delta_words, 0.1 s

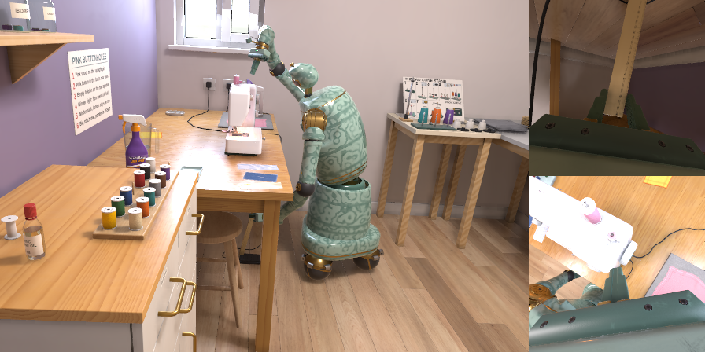R -49 184 2173, -29 91 -29, -69 1 72, 0. L -2 983 2125, -58 33 75, -81 -15 -56, 33. Base. Camera 1278, 2 33 94, 100 -6 0

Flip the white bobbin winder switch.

R left 1 L right 1 down 4 near 1 tipnear 1 tipright 1 close 33
